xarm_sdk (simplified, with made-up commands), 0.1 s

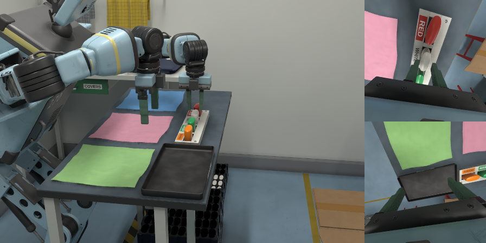R 505 -250 188, 0 0 -100, 0 100 0, 110. L 583 98 80, 0 0 -100, 100 1 0, 31. Base. Camera 811 -1400 642, -17 91 -38, 98 18 -2
right.set_servo_cartesian([505.1, -249.6, 187.8, -180.0, 0.0, 180.0])
right.set_gripper_position(850)
left.set_servo_cartesian([583.0, 97.6, 80.2, -179.8, 0.0, 90.6])
left.set_gripper_position(238)
base.move(0.0, 0.0, 0.0)

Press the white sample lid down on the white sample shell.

right.set_servo_cartesian([505.2, -250.0, 187.6, -180.0, 0.0, 180.0])
left.set_servo_cartesian([583.3, 101.6, 71.2, -179.8, -0.1, 90.5])
left.set_gripper_position(214)
base.move(-0.2, -0.1, 0.0)
